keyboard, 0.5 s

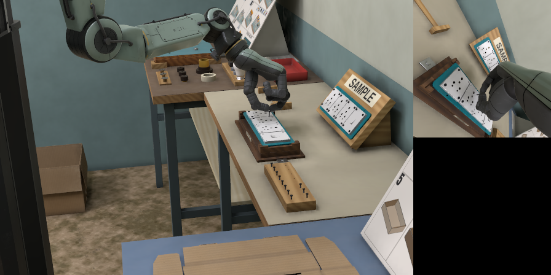R 136 555 1619, 6 90 -44, 99 0 14, 0, tips 22 47 129, 25 66 131, 8 53 86, -14 49 76. Base. Camera 619, -2 36 93, 100 4 0

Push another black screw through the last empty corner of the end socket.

> a3 f6 w41
